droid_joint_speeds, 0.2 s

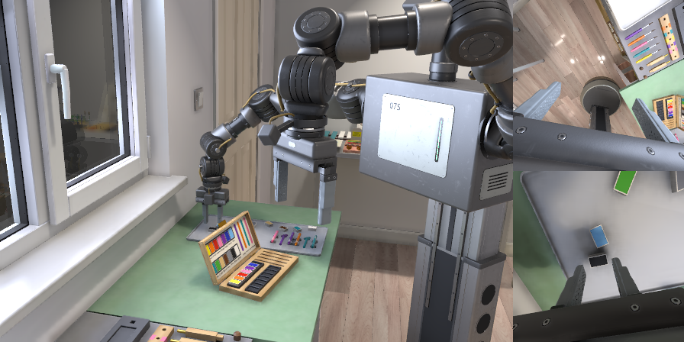R joints 53 81 -94 69 -49 9 39, 305 -720 46, 0 0 -100, -67 74 0, 41. L joints 129 10 -128 75 -72 44 149, 599 177 457, 0 0 -100, 0 -100 0, 110. Torso joints 807. Base. Camera 1089 809 756, -51 -81 -29, -85 53 2

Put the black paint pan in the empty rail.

[-0.02, -0.04, -0.01, -0.07, 0.02, 0.03, -0.02, 0.63, -0.01, -0.01, -0.01, -0.02, 0.00, 0.01, -0.01, 0.00, 0.000, 0.000, 0.000, 0.00]
